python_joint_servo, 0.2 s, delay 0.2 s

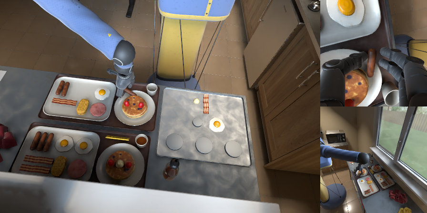R joints 100 53 -128 124 -71 -1 0, 490 -356 53, -25 -8 -97, -90 39 20, 28, tips 0 -26 177, 15 24 178, -15 25 178. Torso joints 747. Base. Camera 1116 -227 938, -51 6 -86, -1 100 7
arm.servo_j([1.740, 0.927, -2.238, 2.172, -1.242, -0.009, -0.005])
arm.gripper.move(0.028)
arm.move_thumb(0.000, -0.026, 0.177)
arm.move_index(0.015, 0.024, 0.178)
arm.move_middle(-0.015, 0.025, 0.178)
torso.move(0.747)
base.move(0.000, 0.000, 0.000)

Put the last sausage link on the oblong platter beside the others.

arm.servo_j([1.719, 0.867, -2.229, 2.153, -1.256, -0.002, 0.042])
arm.move_index(0.015, 0.025, 0.179)
arm.move_middle(-0.015, 0.024, 0.178)
